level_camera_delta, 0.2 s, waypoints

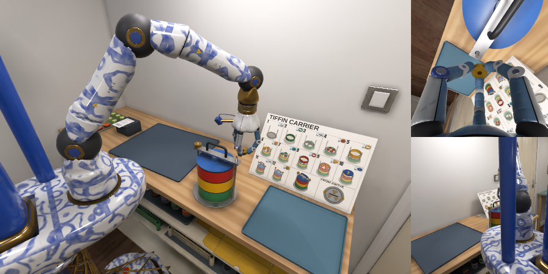R 133 404 615, 0 100 0, 53 0 85, 23, tips 0 -19 146, 17 9 146, -18 10 146. Base. Camera 648, 0 50 87, 100 0 0

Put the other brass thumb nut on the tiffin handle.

R489501498500500500485t500508497i489495495m512493494
